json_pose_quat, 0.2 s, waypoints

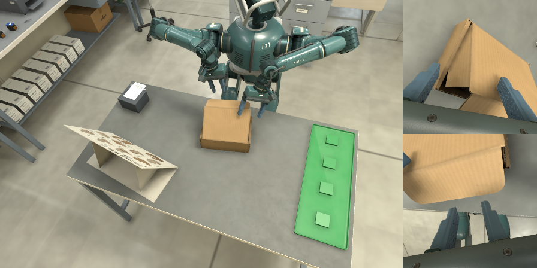R 397 -117 221, 6 23 -97, 4 -97 -23, 34. L 471 35 168, 40 -24 -88, 29 -88 37, 85. Base. Camera 1176 69 1059, -52 -20 -83, -23 97 -9
{"right": {"position": [0.397, -0.117, 0.221], "rotation": [0.114, -0.993, -0.017, -0.031], "gripper": 0.034}, "left": {"position": [0.471, 0.035, 0.168], "rotation": [0.161, 0.954, 0.180, 0.178], "gripper": 0.085}, "base": [0.000, 0.000, 0.000]}

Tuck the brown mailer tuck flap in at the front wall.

{"right": {"position": [0.398, -0.117, 0.221], "gripper": 0.000}, "left": {"rotation": [0.160, 0.954, 0.179, 0.178]}}
